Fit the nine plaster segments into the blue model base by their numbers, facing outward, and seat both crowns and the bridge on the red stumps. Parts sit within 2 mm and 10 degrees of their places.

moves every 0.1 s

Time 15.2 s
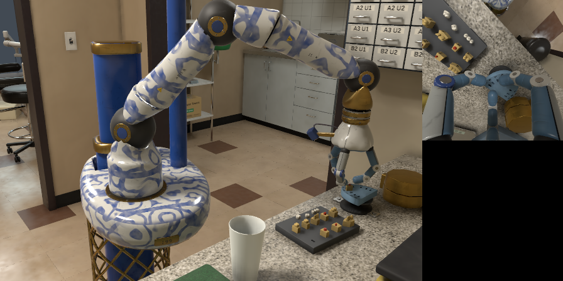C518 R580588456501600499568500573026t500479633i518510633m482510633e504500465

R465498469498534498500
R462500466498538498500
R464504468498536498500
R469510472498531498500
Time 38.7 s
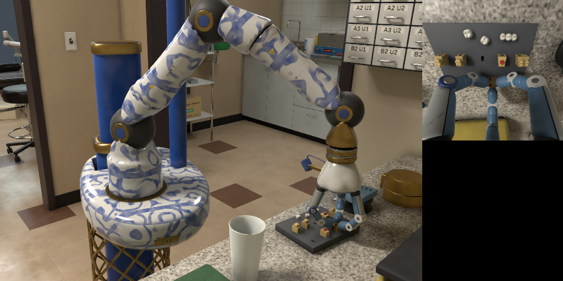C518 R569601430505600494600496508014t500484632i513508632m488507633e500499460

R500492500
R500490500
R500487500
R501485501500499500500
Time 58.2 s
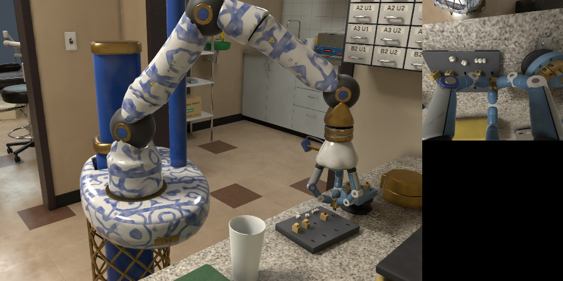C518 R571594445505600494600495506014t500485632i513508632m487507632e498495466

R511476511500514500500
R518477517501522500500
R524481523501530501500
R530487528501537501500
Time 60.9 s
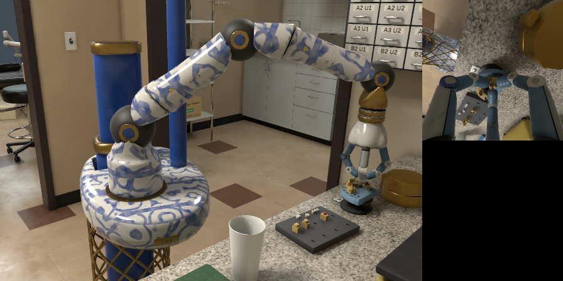C518 R595591468500600497557497418014t500485632i513508632m487507632e516510480

R499500497
R499500498
hold
hold
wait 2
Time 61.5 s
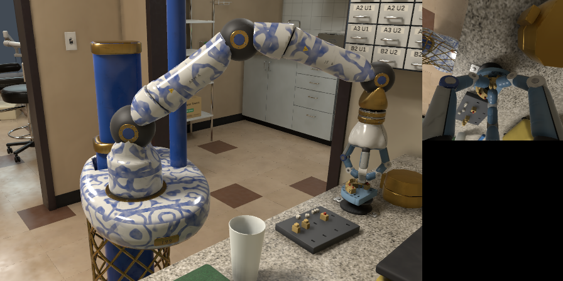C518 R595591467500600497557497418014t500485632i513508633m487507632e516510479

R499501500
hold
R500501500
R500502500
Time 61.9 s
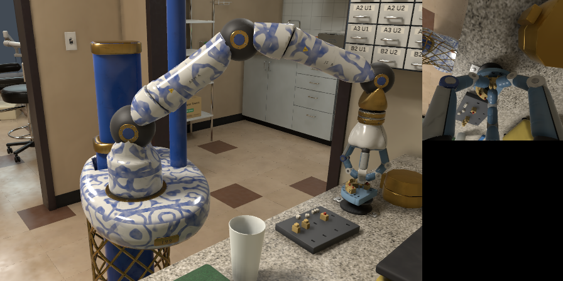C518 R594591467500600497557497418014t500485632i513508633m487507632e516510479

R500502500
hold
hold
R500501500
R500502499
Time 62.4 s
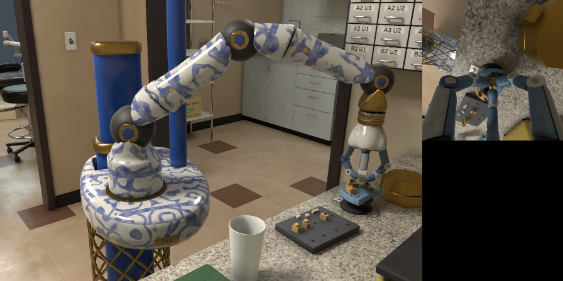C518 R595592467500600497557498418014t500485632i513508633m487507632e516510479

R499502499
R499501500t500501499i499498499m501498499
Rt500501500i500499500m500499500
R500500500t500499500i501500500m500501500
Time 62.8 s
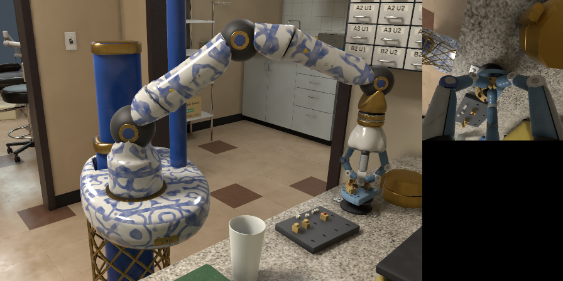C518 R594593467500600497557498418014t500485633i514508633m487507632e516510479

Ri501501500m499501500
Rt500497500i502502500m498502500
Rt500497500i502502500m497502500
hold
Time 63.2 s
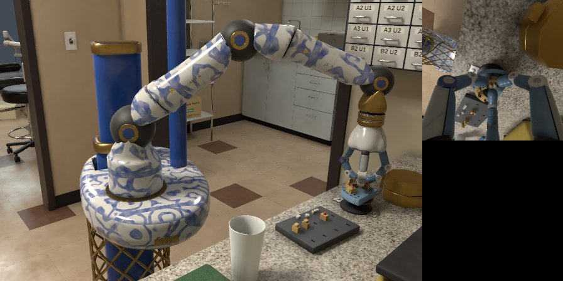C518 R594593467500600497557498418019t500482633i515509633m485508632e517510479

hold
hold
R500497500
R500495500
R500491500
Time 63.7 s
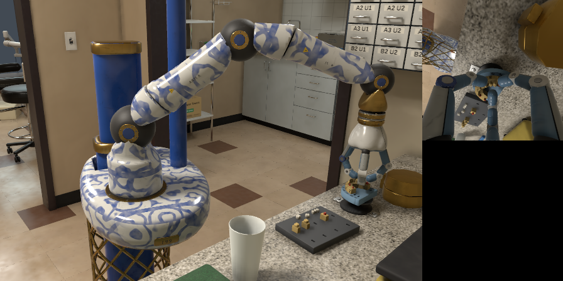C518 R595592467500600497557497418021t500482633i516510633m484509632e516510479

R499489499500499500500t500501500
R493491494500495500500i499499500m501500500
R485495488500490500500
R476496480500483501500
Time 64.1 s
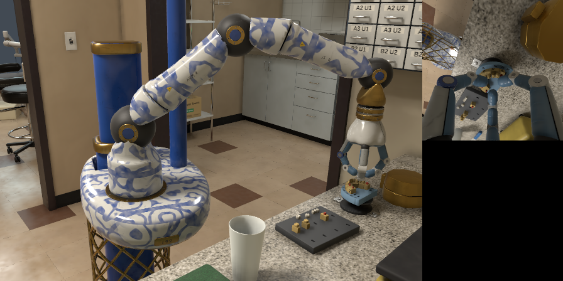C518 R591588465501600497564497423020t500482633i516509633m485509632e513507478

R469496473499478501500
R461497467499473501500
R456498464499469502500
R454500461499468502500
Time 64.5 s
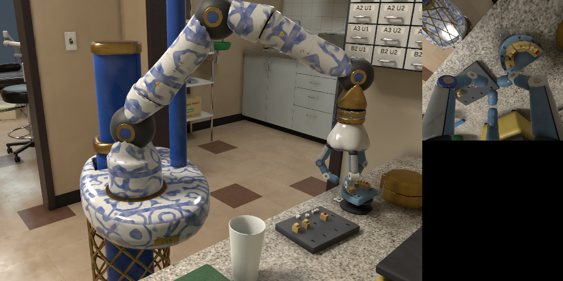C518 R575587451501600495589497454019t500482633i515509633m485509632e501497471

R455502462499468502500
R459505466499471502500
R465510470499475503500
R474516477499481502500
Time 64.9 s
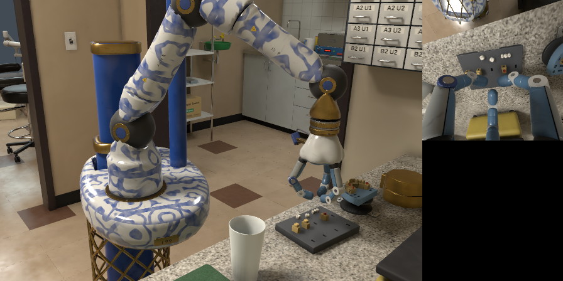C518 R558590436501600494600499496019t500482633i515509633m485509632e490491466

R482519484499487501500
R490515493499494501500
R497509498
R500504500
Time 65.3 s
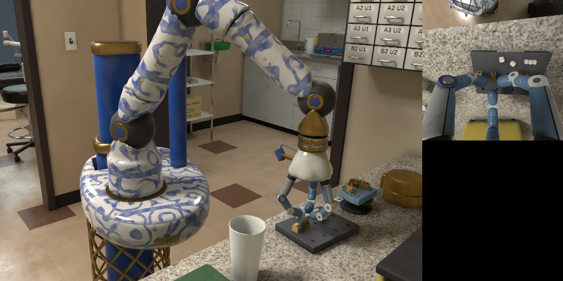C518 R553597432501600493600500508019t500482633i515509633m485509632e489491463

R500502500
hold
hold
hold
R500502500
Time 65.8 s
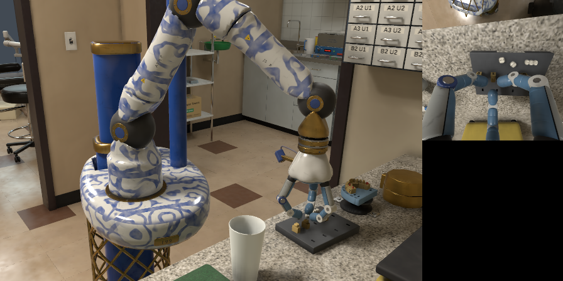C518 R553597432501600492600500508019t500482633i515509633m485509632e490491463

R500506500
R500507500
R500507500
R500506500
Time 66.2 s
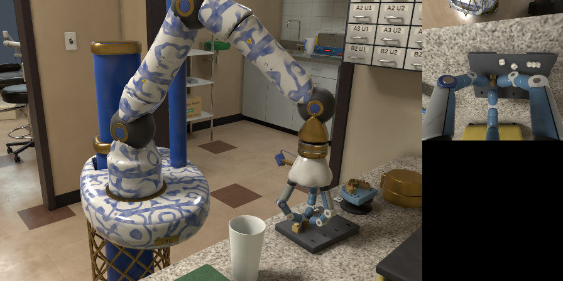C518 R553600432501600493600500508019t500482633i515509633m485509632e491492463

R500504500
R499502500
hold
hold
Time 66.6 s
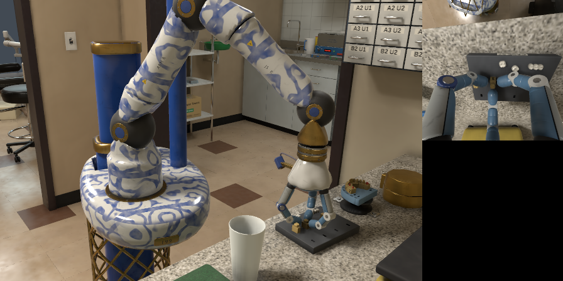C518 R553601432501600492600500508019t500482633i515509633m485509632e491492462

Rt500503500i498499500m502499500
Rt500505500i496498500m504497500
Ri496498500
Rt500504500i496497500m504497500
Rt500504500i496497500m504498500
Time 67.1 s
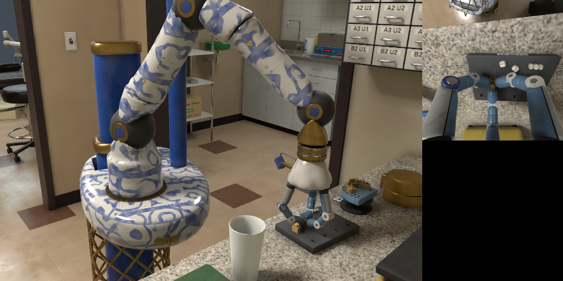C518 R553601432501600492600500508011t500487633i512507633m488507632e491492462

Rt500500499i499499499m501500500
Rt500502498i497498497m503499498
hold
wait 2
R500498500
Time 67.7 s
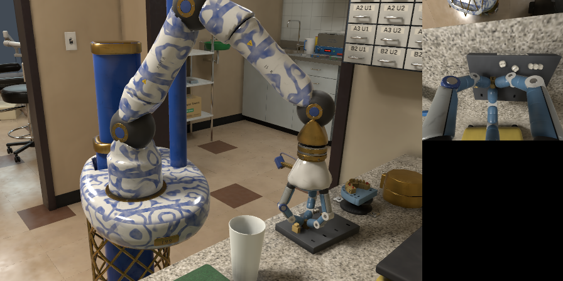C518 R553601432501600492600500508011t500487633i512507633m489507633e491492463

R500496500
R500492500
R500490500
R500488500
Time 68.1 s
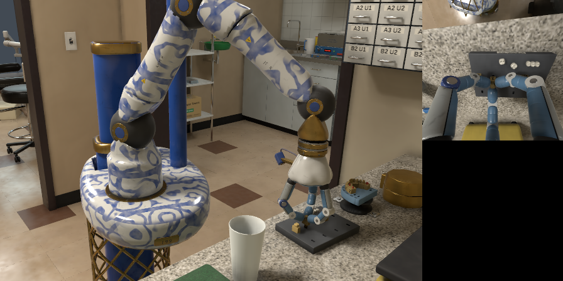C518 R553598432501600492600500508011t500487633i512507633m489507633e490491463

R502485500
R508480504500506500500
R516477511501514500500
R527478518501523500500
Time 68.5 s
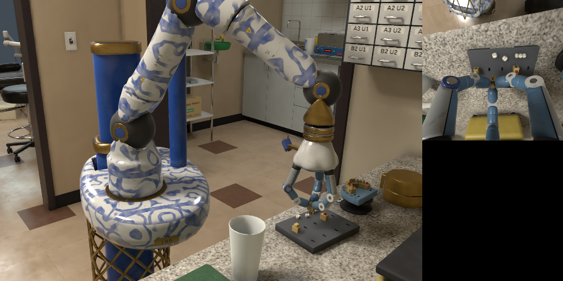C518 R556590434500600493600500497011t500487633i512507633m489507633e489491465

R536483523501531500500
R543488528501538500500e530516514
R548492532501543499500
R551495534500545499500
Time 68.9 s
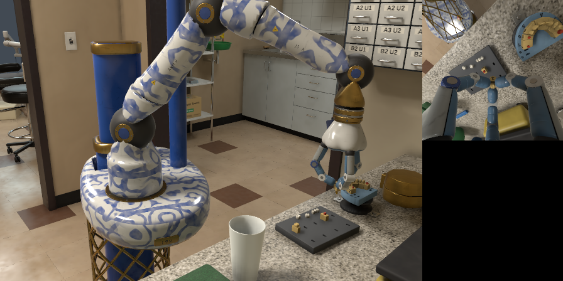C518 R574584446497600496584500445011t500487633i512507633m489507633e502497470

R551499533500545500500
R546501530500540500500
R539502526500535500500
R529503520500527500500
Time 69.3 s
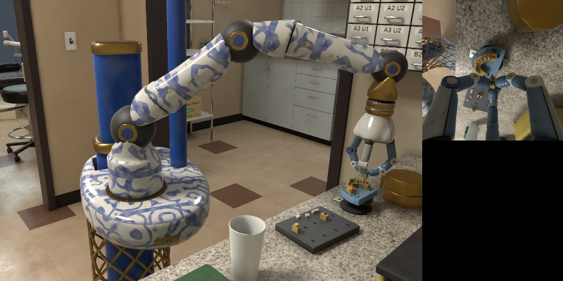C518 R594583459494600499537501407011t500487633i512507633m489507633e518513476

R521505513500518500500
R511507506500509499500
R503509501m502498498
R500507500
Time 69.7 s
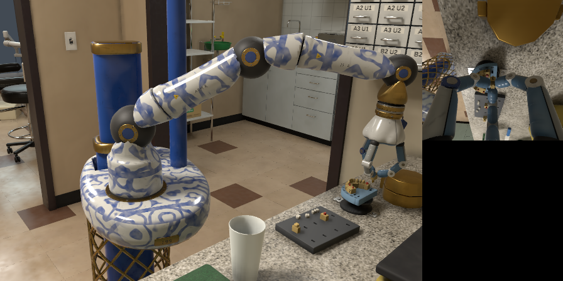C518 R599586463494600500520501402011t500487633i512507633m489506633e523520477

R500504500
R500502499
hold
hold
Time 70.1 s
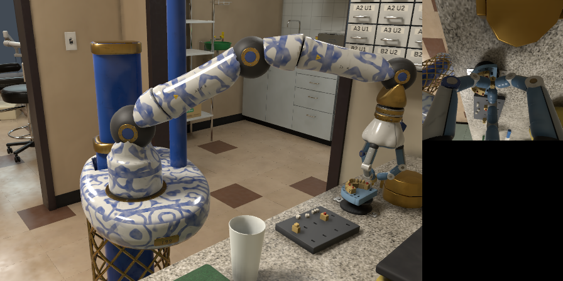C518 R599587463495600500520501402011t500487633i512507633m488506633e523520477

hold
R499503500
R499506500500500499500
R500506500
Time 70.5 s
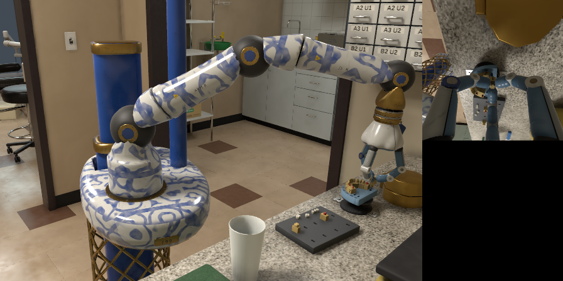C518 R599589463495600500520501402011t500487633i512507633m488506633e523519477

R500504500
R500503500
R499502501
hold
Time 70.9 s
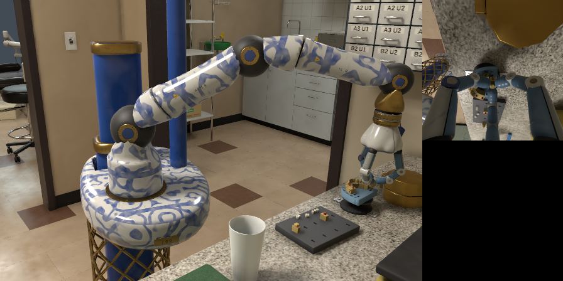C518 R599590463496600500521501402011t500487633i512507633m488506633e523519477

R499500501
R499501501
hold
hold
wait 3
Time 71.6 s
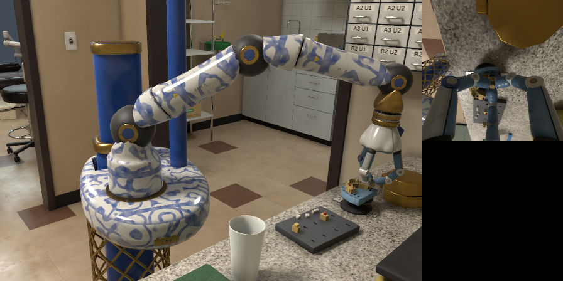C518 R599591464496600500521501402011t500487633i512507633m488506633e522519477

R499501500
R499502500
R500502500
R500502500
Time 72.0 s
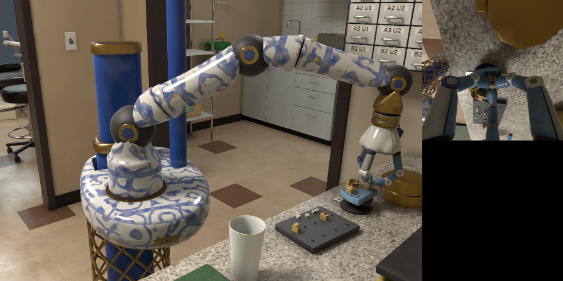C518 R599592464496600500521501402011t500487633i512507633m488506632e522519477

hold
hold
R500501500
R500502500
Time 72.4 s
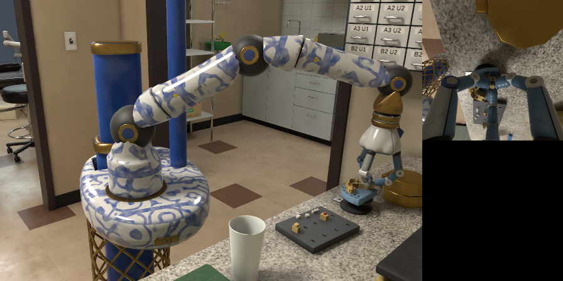C518 R599592464496600500521501402011t500487633i512507633m488506632e523519477

hold
hold
Rt500501499i498499499
Rt500501500i499499500m501499500
